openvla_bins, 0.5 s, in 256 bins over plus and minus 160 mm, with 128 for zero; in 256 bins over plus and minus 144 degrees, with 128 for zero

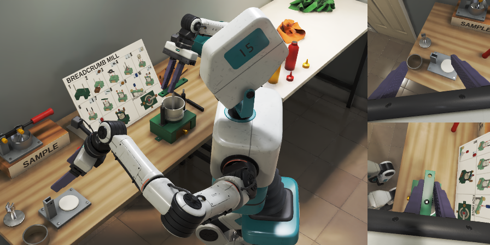R -62 -133 1731, -35 90 26, -75 -43 50, 23. L -355 152 1339, -65 49 59, 22 -62 75, 102. Base. Camera 1231, 2 -77 -64

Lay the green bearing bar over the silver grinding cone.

128 135 136 128 128 128 20 128 128 128 128 128 128 204 128 128 128
